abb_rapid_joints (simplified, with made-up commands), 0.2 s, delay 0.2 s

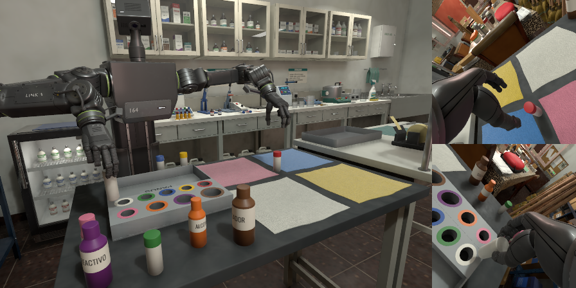R joints 64 70 -70 129 48 -72 61, 474 -251 136, 0 -1 -100, 100 0 0, 23, tips 14 21 104, 21 56 105, 6 56 105, -8 35 47, -18 35 43. L joints 118 80 -120 119 67 -58 47, 494 339 183, 0 0 -100, -100 0 0, 60, tips 13 -4 105, 20 -76 106, 5 -76 105, -8 -34 56, -18 -33 50. Torso joints 714. Base. Camera 1074 -366 327, -78 57 -23, 60 80 -4
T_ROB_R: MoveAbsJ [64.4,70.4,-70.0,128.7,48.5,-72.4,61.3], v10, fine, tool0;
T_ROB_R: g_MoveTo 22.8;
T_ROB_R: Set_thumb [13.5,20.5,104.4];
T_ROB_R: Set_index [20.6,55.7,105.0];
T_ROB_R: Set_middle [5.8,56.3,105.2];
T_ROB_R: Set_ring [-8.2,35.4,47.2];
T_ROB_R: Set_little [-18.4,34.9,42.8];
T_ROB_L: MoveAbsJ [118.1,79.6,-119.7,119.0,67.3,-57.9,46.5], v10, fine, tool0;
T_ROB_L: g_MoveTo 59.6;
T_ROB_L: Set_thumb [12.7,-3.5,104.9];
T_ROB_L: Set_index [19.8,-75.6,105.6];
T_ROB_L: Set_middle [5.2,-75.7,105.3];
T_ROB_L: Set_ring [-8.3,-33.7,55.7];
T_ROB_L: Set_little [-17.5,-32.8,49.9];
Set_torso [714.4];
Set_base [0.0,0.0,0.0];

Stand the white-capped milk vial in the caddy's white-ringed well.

T_ROB_R: MoveAbsJ [65.1,67.4,-73.8,132.2,44.4,-75.3,67.5], v80, fine, tool0;
T_ROB_R: g_MoveTo 7.9;
T_ROB_R: Set_thumb [14.9,38.7,99.3];
T_ROB_R: Set_index [19.1,46.8,102.4];
T_ROB_R: Set_middle [5.3,46.9,101.9];
T_ROB_R: Set_ring [-8.3,34.7,47.9];
T_ROB_R: Set_little [-18.1,34.9,42.8];
T_ROB_L: g_MoveTo 59.8;
T_ROB_L: Set_thumb [12.8,-3.1,105.0];
T_ROB_L: Set_index [19.7,-75.8,105.6];
T_ROB_L: Set_middle [5.2,-75.9,105.3];
T_ROB_L: Set_ring [-8.4,-33.7,55.9];
T_ROB_L: Set_little [-17.3,-32.8,49.8];
